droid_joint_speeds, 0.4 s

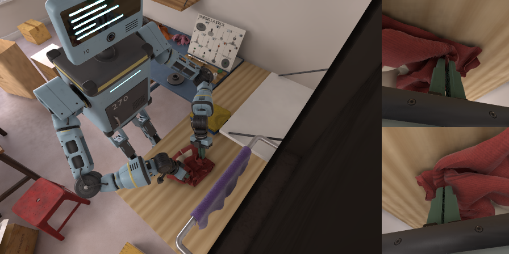R joints 64 29 -72 97 -133 64 -24, 492 -53 824, 29 35 -89, -96 9 -28, 1. L joints 60 33 -67 101 -134 64 -24, 486 87 821, 32 -34 -89, 95 15 28, 4. Torso joints 481. Base. Camera 813 -345 1854, -39 43 -81, 77 63 -4

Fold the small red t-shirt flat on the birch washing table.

[-0.02, -0.01, -0.01, -0.03, -0.01, -0.03, -0.01, 1.00, -0.02, -0.01, -0.01, -0.03, -0.02, -0.03, -0.01, 0.98, 0.000, 0.000, 0.000, 0.000]
